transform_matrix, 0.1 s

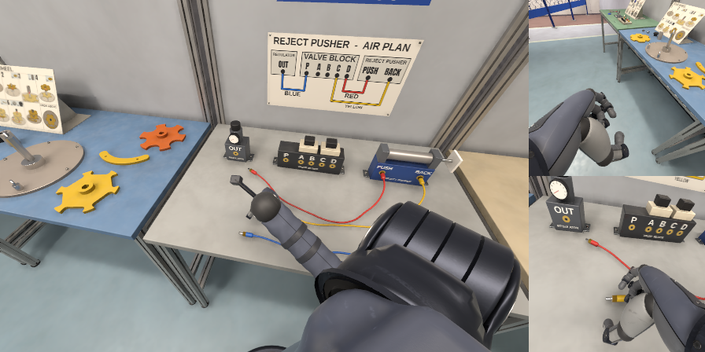R 456 -330 39, 39 17 -91, 27 -96 -7, 37, tips 16 10 118, 15 81 115, 7 44 74, -10 40 66, -21 39 60. L 438 384 238, 28 -52 -81, -82 -57 8, 14, tips 17 -26 107, 17 -68 108, 7 -43 74, -10 -40 66, -21 -39 60. Base. Head -42 45. Camera 110 -54 635, 52 -47 -71, -67 -74 0
right matrix: 0.882 0.267 0.388 0.456 0.216 -0.961 0.172 -0.330 0.419 -0.068 -0.905 0.039; gripper: 0.037; thumb: 0.016 0.010 0.118; index: 0.015 0.081 0.115; middle: 0.007 0.044 0.074; ring: -0.010 0.040 0.066; little: -0.021 0.039 0.060
left matrix: 0.504 -0.816 0.284 0.438 -0.634 -0.573 -0.520 0.384 0.586 0.082 -0.806 0.238; gripper: 0.014; thumb: 0.017 -0.026 0.107; index: 0.017 -0.068 0.108; middle: 0.007 -0.043 0.074; ring: -0.010 -0.040 0.066; little: -0.021 -0.039 0.060
base: 0.000 0.000 0.000
head: -0.736 0.790

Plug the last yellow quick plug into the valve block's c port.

right matrix: 0.852 0.358 0.383 0.454 0.303 -0.932 0.197 -0.337 0.427 -0.051 -0.903 0.035; gripper: 0.026; thumb: 0.016 0.020 0.107; index: 0.017 0.072 0.107; little: -0.022 0.039 0.060
left matrix: 0.504 -0.816 0.284 0.437 -0.634 -0.573 -0.520 0.384 0.586 0.082 -0.806 0.238; gripper: 0.015; middle: 0.007 -0.043 0.073
head: -0.734 0.790
